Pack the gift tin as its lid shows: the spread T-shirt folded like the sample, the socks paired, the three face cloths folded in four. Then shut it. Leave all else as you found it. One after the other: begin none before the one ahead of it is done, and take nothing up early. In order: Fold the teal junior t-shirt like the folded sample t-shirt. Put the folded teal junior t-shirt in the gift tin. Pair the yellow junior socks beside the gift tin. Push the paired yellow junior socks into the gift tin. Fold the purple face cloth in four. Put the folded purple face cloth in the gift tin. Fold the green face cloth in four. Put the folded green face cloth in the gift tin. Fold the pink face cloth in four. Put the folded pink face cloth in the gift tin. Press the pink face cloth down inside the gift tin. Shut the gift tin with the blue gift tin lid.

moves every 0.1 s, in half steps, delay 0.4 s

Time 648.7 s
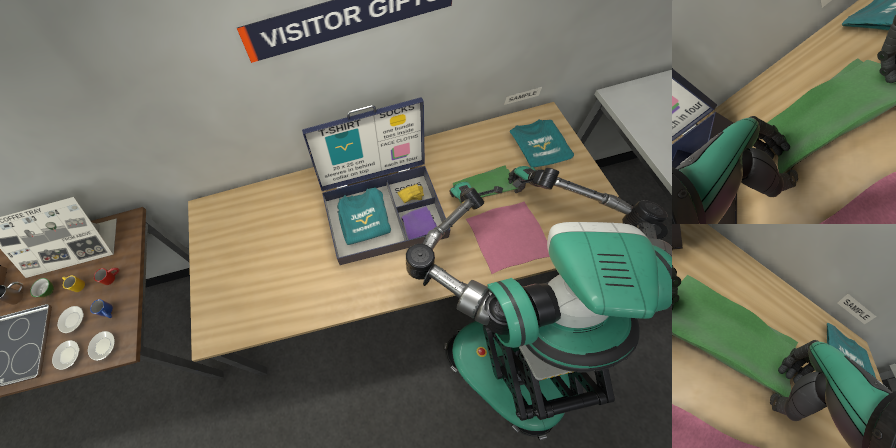C560 R626857477491600500479499598030t515525624i521570625m504570625r488568622l472571609e712821413 L575857466508600503521501402029t515475624i521432626m504431625r488431621l472428610e520800376

Rt500504500i500495500m500496501r500494499l500494500 Lt500496500i500506500m500504501r500505500l500506500
Rt500504500i500494500m500496501r500494499l500494500 Lt500495500i500507499m500505500r500505500l500506500
Rt500505500i500494500m500496501r500494500l500494500 Lt499494500i500507500m500505500r500505500l501506500
Rt500505500i500493500m500495500l500494500 Lt499493499i500507499m500505500r500505500l501507499
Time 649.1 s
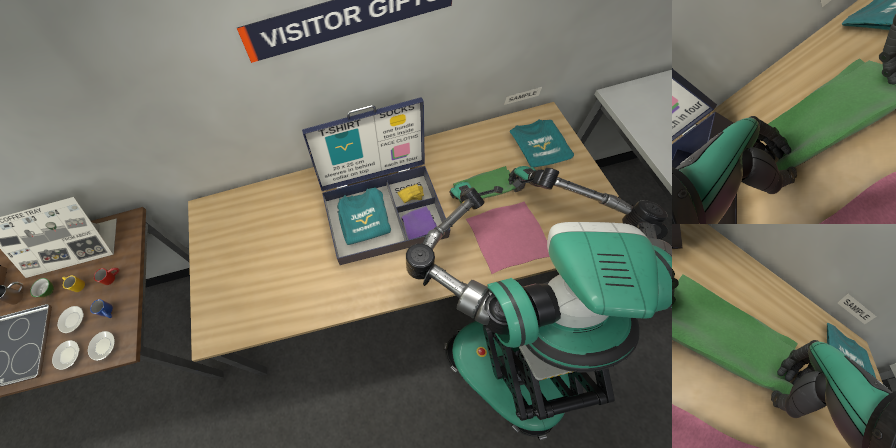C560 R626857477491600499479499598021t515530624i521566625m504566625r488560622l472565609e712821414 L575857466508600502521501402019t515471625i521438626m504436625r488437621l472434610e520800376

Rt499506499i500493499m500495500r500495500l500494500 Lt499492499i500506499m500505500r500505500l500506499
Rt499507499i500491499m500495500r500495500l500494500 Lt500496499i500502499m500505500r500505500l500506500
Rt499507499i500496499m500496500l500495500 Lm500506500r500505500l500505500
Rt500505499m500495500 Lt500489497i500507498m500502499r500504500l500502500
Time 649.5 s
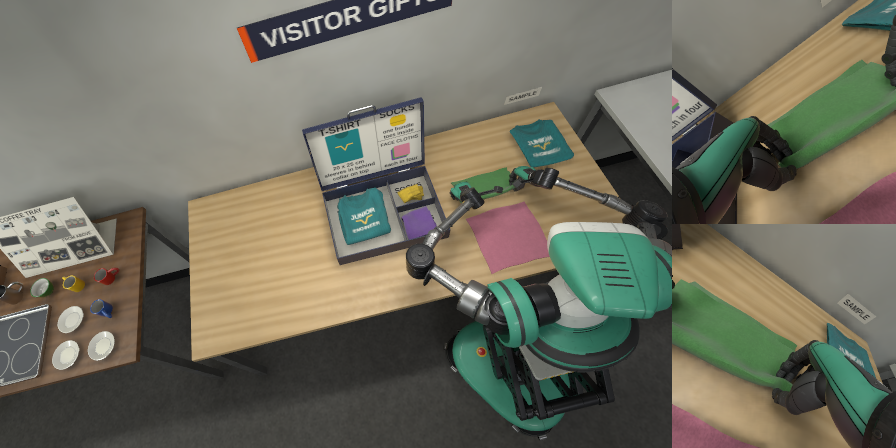C560 R626857477491600499479499598013t516533625i521561626m504561625r488553622l472557610e712821414 L575857466508600502521501402012t516469625i521442627m504441625r488443622l472442610e520800376

Rt500502499 Lt501476492i499513495m500504497
Rt500509498i499493498m500499500r500502500l501502500 Lt502466486i498519493m500507496
Rt502521493i499487496m500497498 Lt502465484i498519492m500508496
Rt503531487i499482493m500494497
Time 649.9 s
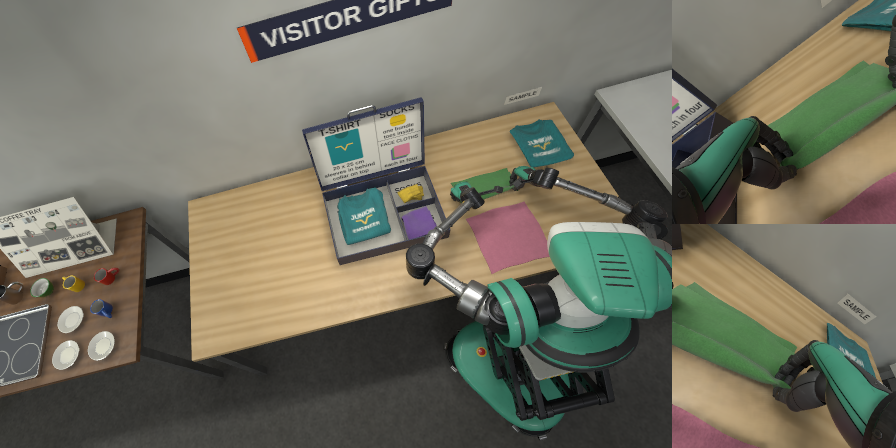C560 R626857477491600499479499598007t515536625i521558627m504557625r488548622l472550610e712821414 L575857466508600502521501402010t516469626i521443626m504444626r488449622l472449609e520800376

Rt503532484i499480491m500493496 Lm501507497r500501500l500501500
Ri498481492 Li500518492
hold
Li500519492
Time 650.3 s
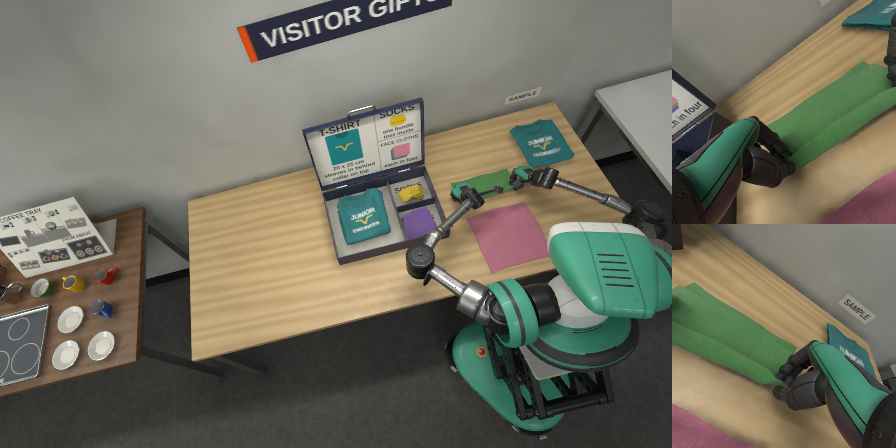C560 R626857476491600499479499598002t516539625i521556626m504556625r488549622l473551610e712821414 L576857465509600502521500402002t517463624i519446626m504446624r488451622l472449609e520800376

hold
Lt503468485
hold
Lm500507497
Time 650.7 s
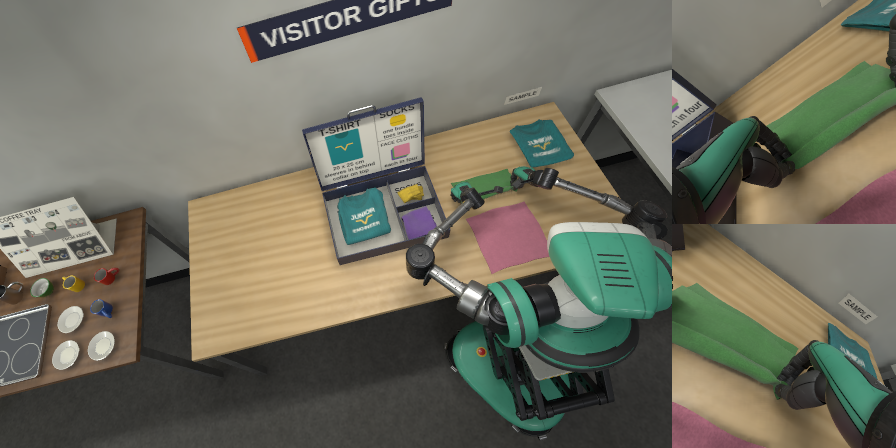C560 R626857476491600499479499598000t513540624i517556626m504555624r488549622l473552610e712821414 L576857465509600502521500402002t516463624i517446626m504446625r488452622l472450609e520800376

Lr500501500
hold
hold
Ll500501500
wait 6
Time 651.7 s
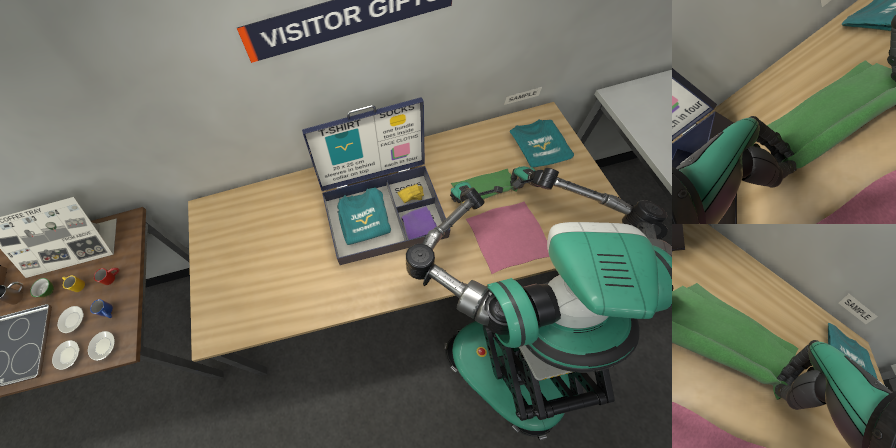C560 R626857476491600499479499598000t513540624i517556626m504555624r488549622l473552610e712821414 L575857465509600502521500402002t518463625i522447626m505446625r488453622l472451609e520800376

R505504504 L499502502502500501500
R503500505501500498500 L499496502
R502492507506500499500 L499490504504500501500
R502484507507500501500 L498482506506500502500
R501476508507500501500 L496476507509500502500m500507497
R501472508509500502500 L498470506509500502500
R499470507509500502500 L498470506509498502500
R499472507509500502500 L496472507509498502500
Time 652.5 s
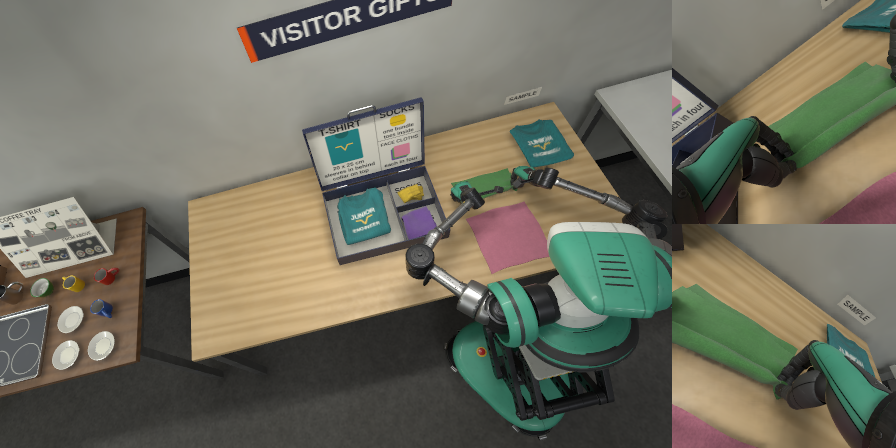C560 R626856477491600501479497598000t513540624i517556626m504555624r488549622l473552610e712820414 L575856466508600504521503402001t519463625i522447626m505446625r488453622l472451609e520800376

R498476509507498501500 L498476506507500501500
R499480507507500501500 L499480504506500502500
R501484506504500501500 L497484503504500501500
R500488503 L499490502503500500500m500508496
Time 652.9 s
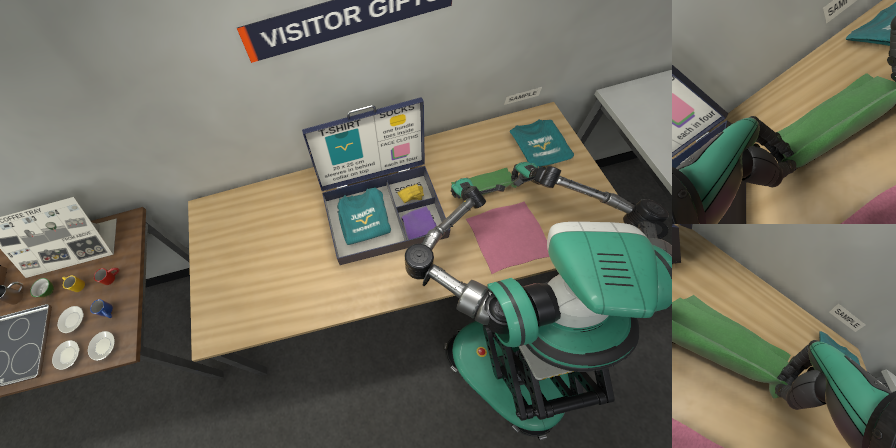C560 R626850479489599507479491597000t513540624i517556626m504555624r488549622l473552610e713819414 L575850468506599511521509403001t519463624i522446626m504446625r488453622l472451609e519798375

R502494501502500501500
hold
L500500500
R500500500 Lt500468485
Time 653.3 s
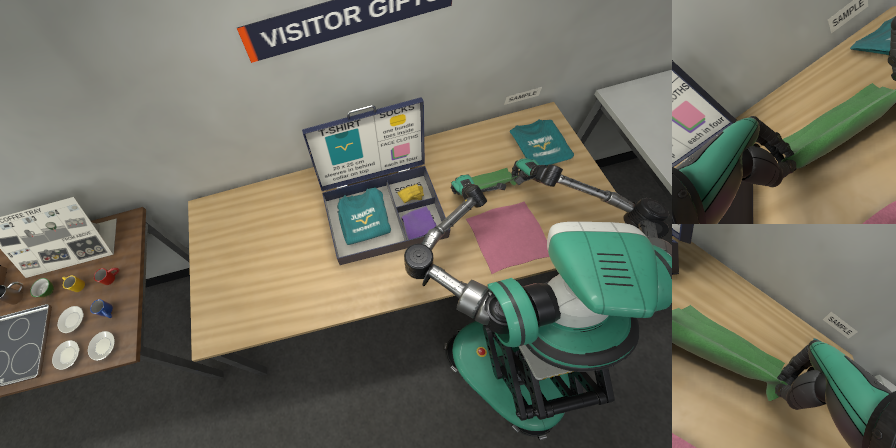C560 R625846481489599511478487597000t513540624i517556626m504555624r488549622l473552610e713818414 L574846469506599515521513403001t519463624i522446626m504446625r488453622l472451609e519798375

hold
R499496502 L497496503502500501500
R498490506503500500500 L498490506
R498486512 L497486510502500501500i497520491
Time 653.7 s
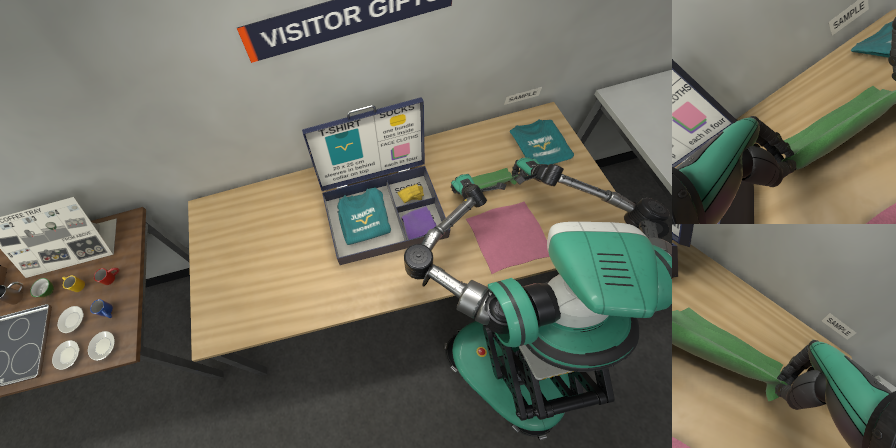C560 R625846481488599512479486597000t513540624i517556626m504555624r488549622l473552610e713819414 L575845469506599515521514403001t519462624i522446626m503447625r488453622l472451609e519798375

R498484514503500500500e498488506 L497484513504500501500e503488505
R497480519504500501500 L496480517
R496478520504500501500 L493478520504500501500
R496478520504500501500 L493478520504500501500
R498480522504500501500 L495480522506500502500
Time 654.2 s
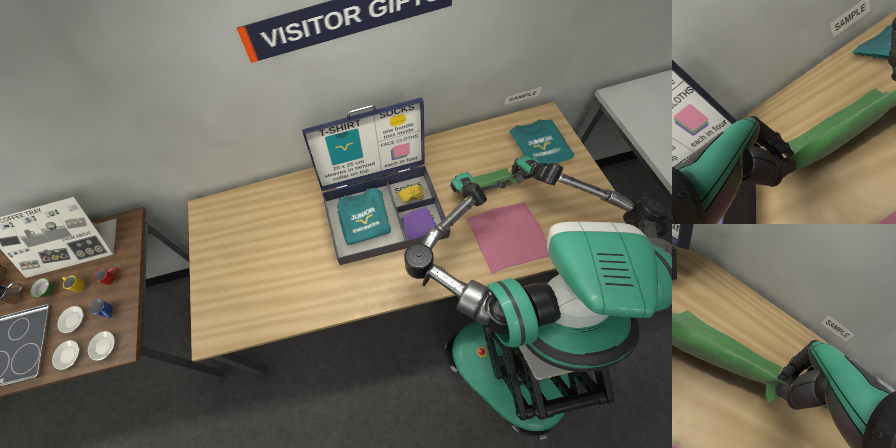C560 R625844482488598513479485596000t513540624i517556626m504555624r488549622l473552610e712817415 L574843471505599516521515403001t518462625i521446626m503447625r488453622l472451609e519797376

R496480523506500502500 L494480523506500502500
R495482525 L494482523504500501500
R495482525504500501500 L494482523504500501500
R495482525504500501500 L494482526504500501500
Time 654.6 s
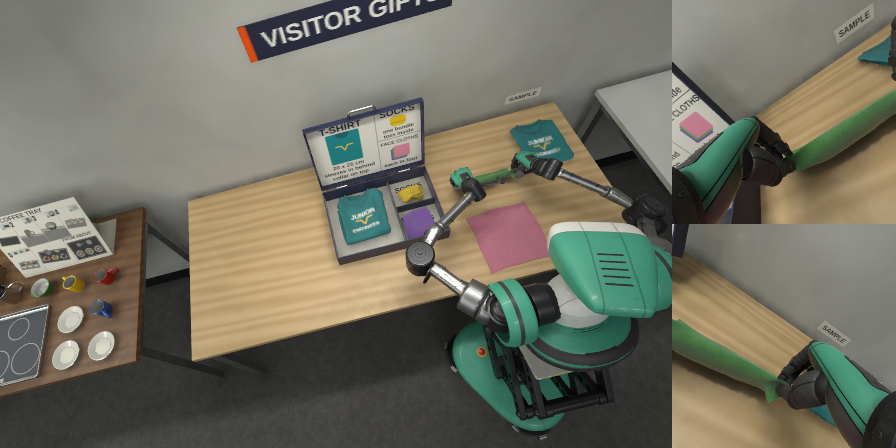C560 R624839487488598516478482596000t513540624i517556626m504555624r488549622l473552610e710816417 L573839475505598519521518404001t518462624i521446626m503447624r488453622l472451609e520795377

R497484526504500501500 L494482526504500501500
R497484526 L494484526
R495488527504500501500 L494488526504500501500
R494492529 L493492528
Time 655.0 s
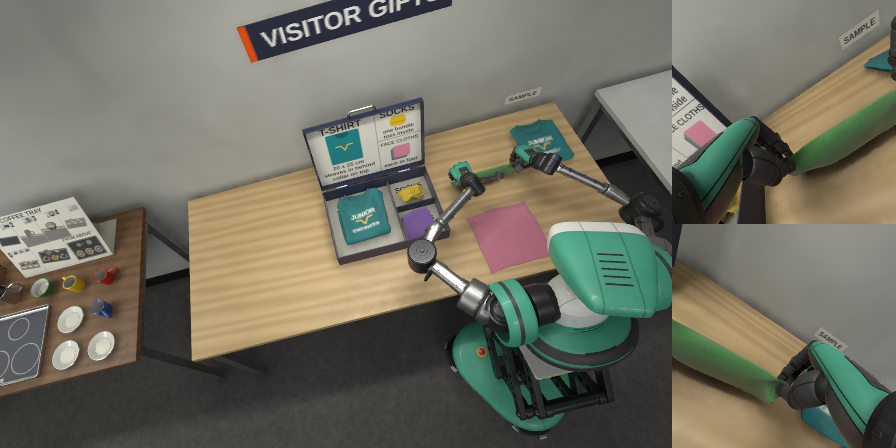C560 R622836492487597519478479595000t513540624i517556626m504555624r488549622l473552610e707814418 L572836481504597523521521405001t518462624i521445626m503447624r488453622l472451609e522794379

R494498529504502501500 L491498529504500501500
R495502527504502501500 L493504528504500501500
R500514513504500501500 L495516512504500501500e503502503
R503522497506500502500 L500522497504500501500
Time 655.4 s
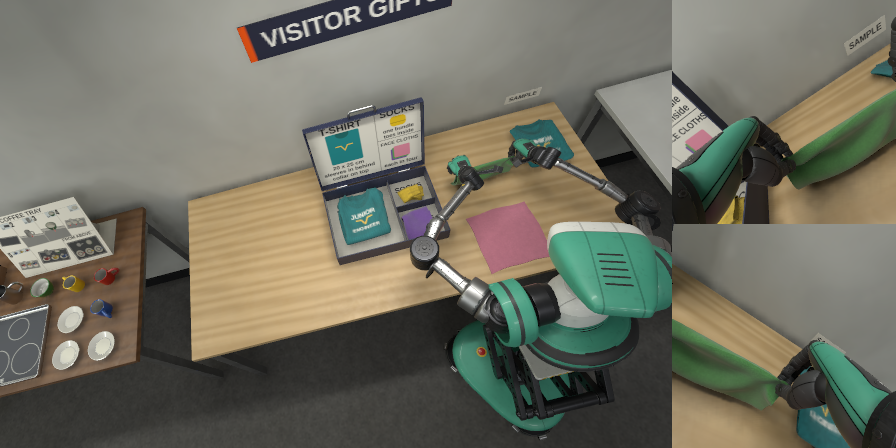C560 R621833498486597521478476595000t513541624i517556626m504555624r488549622l473552610e704813420 L571833486503597525521524405001t518462624i521445626m503447625r488453622l472451609e525794382

R503526487 L502524486504498501500
R504524483504500501500 L503526481504498501500
R505524481 L504524480504500501500
R507522480503500500500e522508490 L505522478
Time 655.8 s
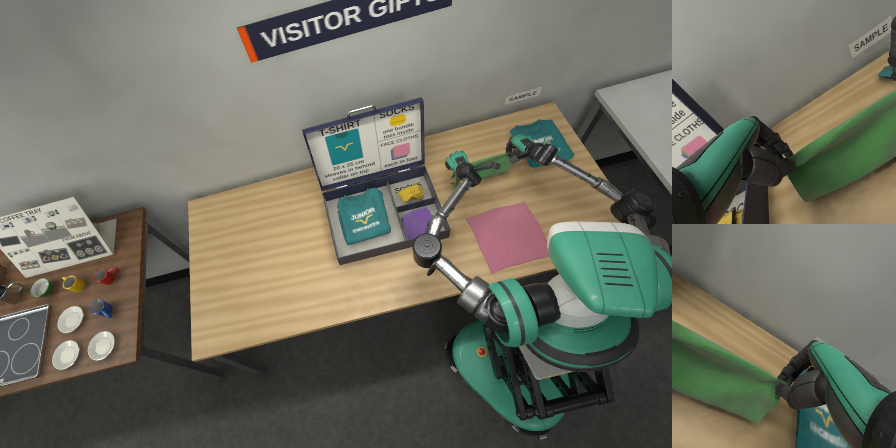C560 R620835502486596523479474594000t513541624i517556626m504555624r488549622l473552610e703815420 L570835491503596527520526406001t518462624i521445626m503447625r488453622l472451609e526795383

R506522477503500500500e522506490 L504520477503500500500
R508520475503500500500 L505520475
R508520475503500500500 L505520475502500501500
R506520477 L504520477
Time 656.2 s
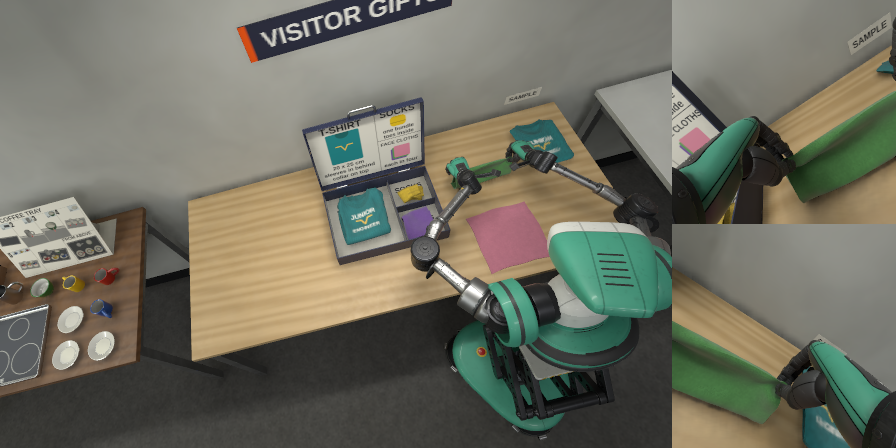C560 R621840498485595526479471593000t513541624i517556626m504555624r488549622l473552610e706817417 L571840487502595530521529407001t518462624i521445626m503447625r488453622l472451609e523798380

R505522478 L504522477
R505520478 L502522478500500500500
R505518481 L503518481
R504514483 L503514484
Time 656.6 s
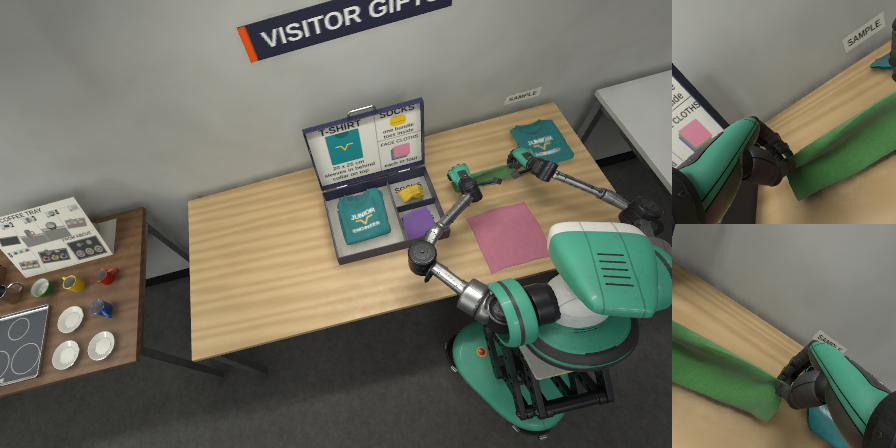C560 R622844494485595528479469593000t513541624i517556626m504555624r488549622l473552610e710819415 L572844482502595532521531407001t518462624i521445626m503447625r488453622l472451609e521800378

R505510488 L503510487
R504508493 L501508490
hold
R501500498
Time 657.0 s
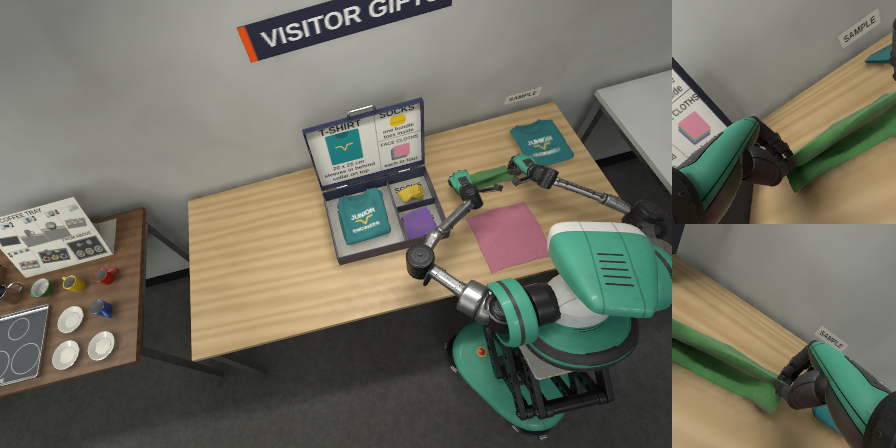C560 R623848489485595528479469593000t513541624i517556626m504555624r488549622l473552610e712821413 L573848478502595532521531407001t518462624i521445626m503447625r488453622l472451609e520802376

hold
hold
R503500497 L500498497
R502500494502500501500 L501500493
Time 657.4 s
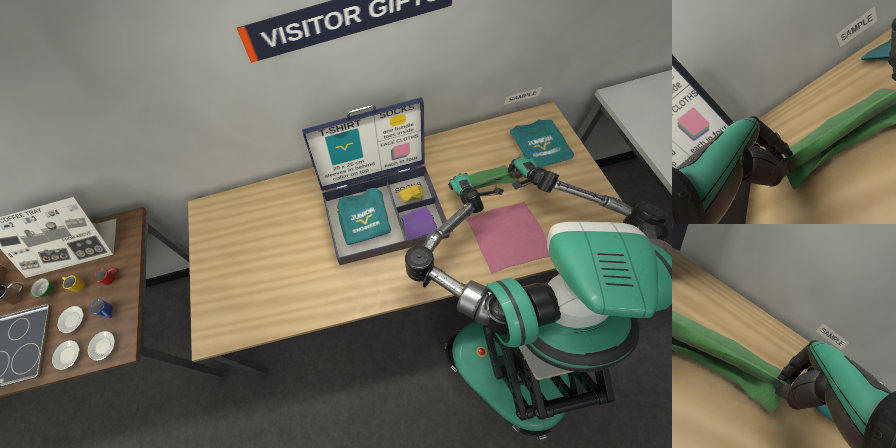C560 R623850488485595528479469593000t513541624i517556626m504555624r488549622l473552610e713822412 L573850476502595532520531407001t518462624i521445626m503447625r488453622l472451609e519803375

R503500490503500500500 L502502488503500500500
R503502487504500501500 L502502486504500501500e494498492
R504504483 L501504483504500501500e492498491
R505504481504500501500 L503504481504500501500
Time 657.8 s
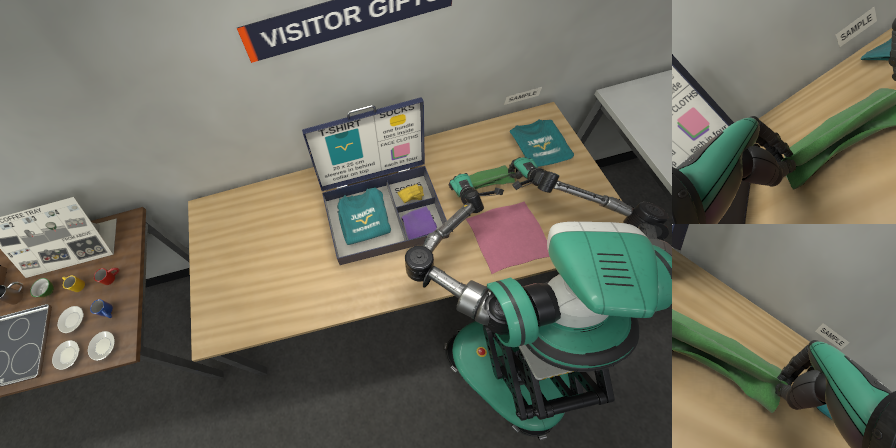C560 R624850487484595528479469593000t513541624i517556626m504555624r488549622l473552610e714822412 L573850476502595532520531407001t518462624i521445626m503447625r488453622l472451609e519803375

R505506481 L503506481504500501500
R504506483504500501500 L503506481
R504506485504500501500 L503506484503500500500
R503504487504500501500 L503506487504500501500
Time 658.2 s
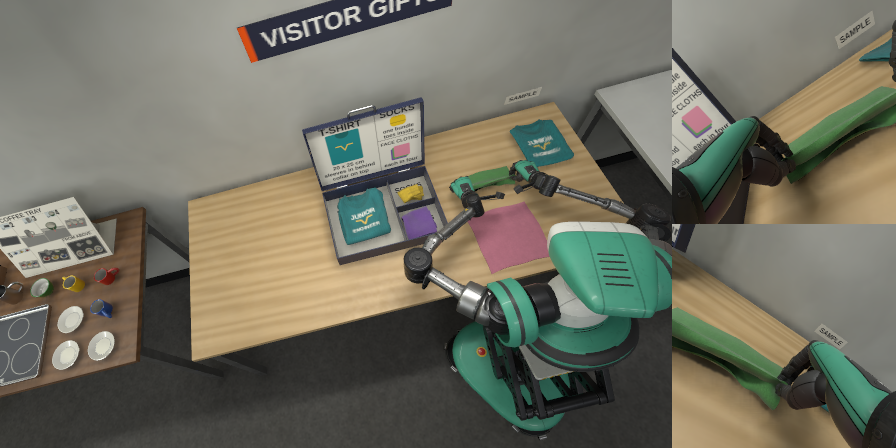C560 R624851484484594531479466592000t514541624i517556626m504555624r488549622l473552610e716823410 L574851473501594535520534408001t518462624i521445626m503447625r488453622l472451609e518803373

R502504491 L501504490
R502504494 L501504493
hold
R501500498
